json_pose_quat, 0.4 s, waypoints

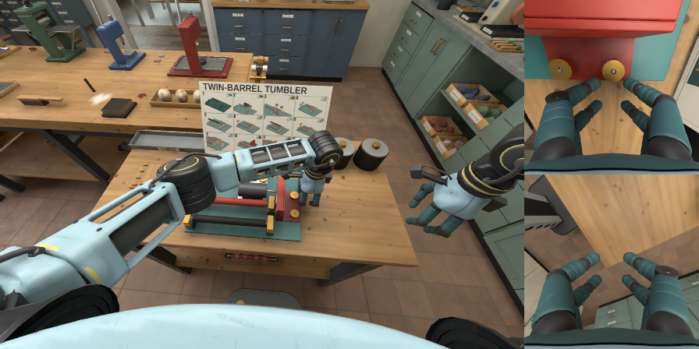R 328 -345 175, 1 0 -100, 88 -47 0, 30, tips 18 -23 131, 19 23 131, -19 23 131, -19 -23 131. L 440 -116 35, 0 1 -100, 100 0 0, 29, tips 19 23 131, 19 -22 131, -19 -22 131, -19 22 131. Base. Camera 126 1 581, 58 5 -81, 8 -100 0
{"right": {"position": [0.328, -0.345, 0.175], "rotation": [0.000, 0.856, 0.516, 0.003], "gripper": 0.030, "thumb": [0.018, -0.023, 0.131], "index": [0.019, 0.023, 0.131], "middle": [-0.019, 0.023, 0.131], "ring": [-0.019, -0.023, 0.131]}, "left": {"position": [0.440, -0.116, 0.035], "rotation": [0.003, -0.706, -0.708, -0.002], "gripper": 0.029, "thumb": [0.019, 0.023, 0.131], "index": [0.019, -0.022, 0.131], "middle": [-0.019, -0.022, 0.131], "ring": [-0.019, 0.022, 0.131]}, "base": [0.000, 0.000, 0.000]}

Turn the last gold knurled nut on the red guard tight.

{"right": {"position": [0.328, -0.342, 0.176]}, "left": {"position": [0.436, -0.082, 0.035], "rotation": [-0.001, -0.706, -0.708, -0.001], "gripper": 0.028, "thumb": [0.018, 0.023, 0.131], "middle": [-0.019, -0.021, 0.131], "ring": [-0.019, 0.021, 0.130]}}
